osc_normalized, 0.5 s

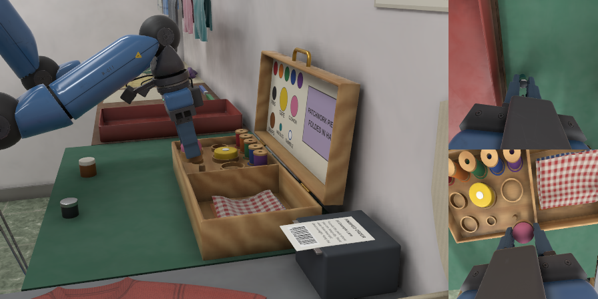R 557 -107 873, 20 1 -98, 3 -100 0, 42. L 599 307 802, 24 -5 -97, -21 -98 0, 18. Base. Camera 453 -1056 1177, 17 94 -31, 98 -19 -3

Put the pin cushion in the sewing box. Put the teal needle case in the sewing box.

[0.451, 0.081, -0.044, 0.001, -0.006, -0.047, 0.32, 0.000, 0.000, 0.000, 0.000, 0.000, 0.000, 1.00, 0.000, 0.000, 0.000]
